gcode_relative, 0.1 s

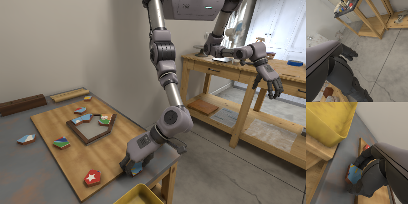R 512 -386 22, -25 -15 -96, 28 -96 8, 43, tips 15 18 125, 23 76 126, 5 76 125, -11 40 64, -27 38 58. L 306 321 161, -2 19 -98, -100 -2 1, 96, tips 15 12 123, 26 -105 124, 5 -106 125, -16 -106 122, -40 -102 103. Base. Camera 909 -443 485, -86 24 -46, 25 97 3

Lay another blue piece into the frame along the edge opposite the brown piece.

T1 G91 G1 X0.0 Y0.0 Z2.0 A0.0 B0.0 C0.0 S27.1
T1 M100 (thumb) -0.5 1.8 0.4
T1 M100 (index) -1.0 -3.5 0.0
T1 M100 (middle) 0.0 -4.4 0.3
T1 M100 (ring) 0.0 0.1 -1.7
